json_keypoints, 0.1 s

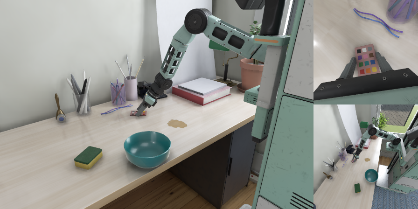R 800 164 16, 40 46 -79, 76 -65 0, 59. Camera -119 783 549, 71 -58 -41, -63 -77 0
{"arm": {"points": [752.0, 108.4, 110.8, 769.9, 189.7, 15.9, 829.4, 138.4, 15.7]}}

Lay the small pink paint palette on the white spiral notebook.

{"arm": {"points": [752.7, 108.3, 109.6, 774.2, 186.6, 14.6, 827.1, 140.7, 14.6]}}
